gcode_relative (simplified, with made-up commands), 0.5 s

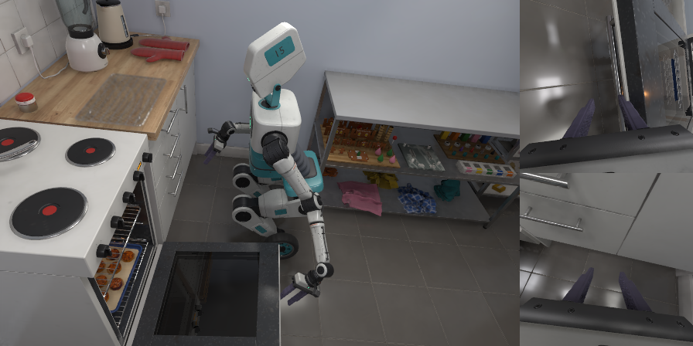R 370 -199 420, 48 0 -87, 0 -100 0, 60. L -41 590 248, 56 11 -82, 83 -7 56, 56. Base. Camera 257 1288 1669, -11 -74 -67, -99 5 10

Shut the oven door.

T2 G91 G1 X17.6 Y-1.9 Z58.9 A0.0 B-5.5 C0.4 S60.2
